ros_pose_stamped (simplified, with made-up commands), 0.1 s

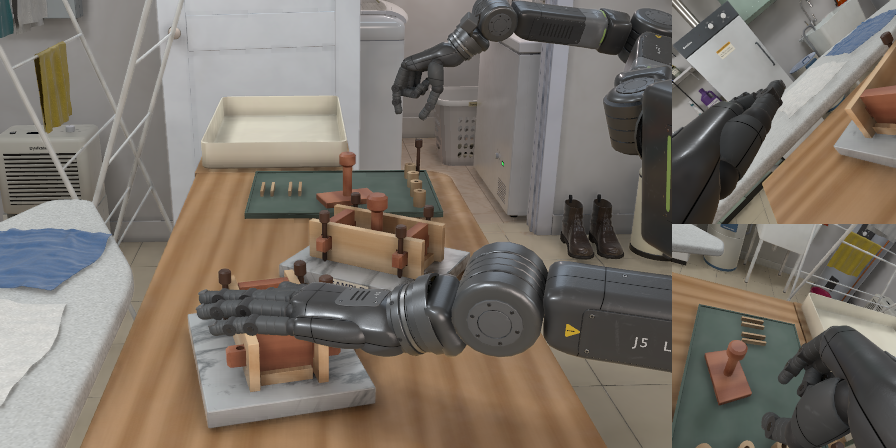R 299 -563 179, 26 9 -96, 77 -62 15, 19, tips 15 23 124, 15 71 126, 7 43 74, -10 40 66, -21 40 59. L 679 194 110, 39 -29 -87, -70 52 -49, 29, tips 55 -104 74, 26 -141 101, 4 -155 100, -17 -145 97, -40 -123 85. Base. Camera 806 837 506, -23 -91 -35, -97 25 0
right_pose: {position: {x: 0.2992, y: -0.5632, z: 0.1786}, orientation: {x: 0.888, y: 0.438, z: 0.137, w: 0.017}}
right_gripper: {position: 0.0186}
right_thumb: {thumb_x: 0.0151, thumb_y: 0.0233, thumb_z: 0.1241}
right_index: {index_x: 0.0153, index_y: 0.0706, index_z: 0.1258}
right_middle: {middle_x: 0.0066, middle_y: 0.0431, middle_z: 0.0744}
right_ring: {ring_x: -0.0098, ring_y: 0.0403, ring_z: 0.0660}
right_little: {little_x: -0.0214, little_y: 0.0395, little_z: 0.0594}
left_pose: {position: {x: 0.6791, y: 0.1939, z: 0.1102}, orientation: {x: -0.436, y: 0.864, z: -0.224, w: 0.114}}
left_gripper: {position: 0.0292}
left_thumb: {thumb_x: 0.0553, thumb_y: -0.1039, thumb_z: 0.0744}
left_index: {index_x: 0.0261, index_y: -0.1407, index_z: 0.1005}
left_middle: {middle_x: 0.0041, middle_y: -0.1555, middle_z: 0.0999}
left_ring: {ring_x: -0.0174, ring_y: -0.1451, ring_z: 0.0970}
left_little: {little_x: -0.0402, little_y: -0.1227, little_z: 0.0852}
base: {forward: 0.0000, left: 0.0000, turn_left: 0.000}

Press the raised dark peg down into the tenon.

right_pose: {position: {x: 0.2721, y: -0.6163, z: 0.1696}, orientation: {x: 0.918, y: 0.368, z: 0.147, w: 0.004}}
right_thumb: {thumb_x: 0.0153, thumb_y: 0.0233, thumb_z: 0.1241}
right_index: {index_x: 0.0153, index_y: 0.0704, index_z: 0.1257}
right_middle: {middle_x: 0.0065, middle_y: 0.0432, middle_z: 0.0746}
right_ring: {ring_x: -0.0098, ring_y: 0.0403, ring_z: 0.0655}
right_little: {little_x: -0.0212, little_y: 0.0395, little_z: 0.0588}
left_pose: {position: {x: 0.6790, y: 0.1938, z: 0.1101}, orientation: {x: -0.436, y: 0.864, z: -0.224, w: 0.114}}
left_gripper: {position: 0.0295}
left_index: {index_x: 0.0264, index_y: -0.1435, index_z: 0.0969}
left_middle: {middle_x: 0.0040, middle_y: -0.1555, middle_z: 0.0998}
left_little: {little_x: -0.0399, little_y: -0.1223, little_z: 0.0858}
